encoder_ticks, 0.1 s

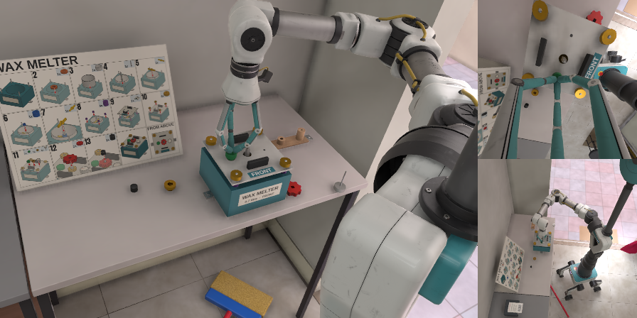R joints 91 59 -85 109 -91 93 82, 471 -229 142, 0 0 -100, -84 54 0, 1, tips 0 -8 199, 6 3 198, -5 3 198. Torso joints 317. Base. Camera 0 390 753, 45 -63 -64, -74 -66 13
3085,2722,1077,3286,1017,3105,2982,1,0,-8,199,6,3,198,-5,3,198,317,0,0,2048

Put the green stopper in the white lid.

3085,2721,1077,3286,1017,3105,2983,6,0,-10,199,8,5,199,-8,5,199,317,0,0,2048
